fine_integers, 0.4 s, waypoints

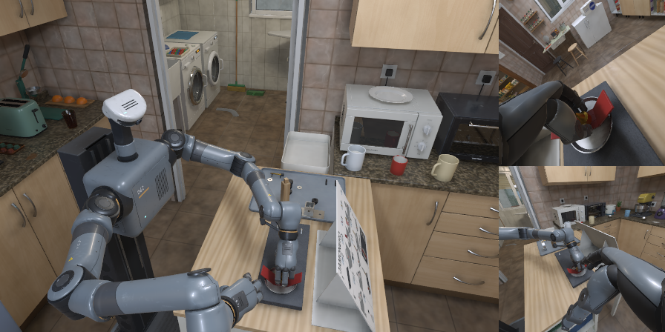R 544 -319 300, -49 42 -76, 66 75 -1, 96, tips 17 -13 122, 29 106 123, 6 107 125, -18 107 121. L 616 -50 56, 0 1 -100, -24 97 1, 25, tips 17 -26 124, 25 -67 124, 6 -68 124, -13 -40 66. Base. Camera 755 -775 1005, -27 78 -56, 95 33 0
54396,-31871,29960,-8767,-23055,-3129,9600,1690,-1276,12192,2906,10601,12347,560,10705,12459,-1798,10686,12106,61598,-5038,5646,-3758,31162,168,2496,1731,-2606,12350,2537,-6726,12421,560,-6779,12398,-1313,-4043,6609,0,0,0

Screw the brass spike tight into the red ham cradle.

54458,-32088,29853,-8767,-23049,-3135,9600,1682,-1267,12194,2905,10594,12350,560,10697,12462,-1797,10676,12109,61565,-5406,5629,-9085,30074,32,1232,1805,-3827,12072,2483,-6226,12371,560,-6196,12320,-1318,-4043,6616,1,0,-3
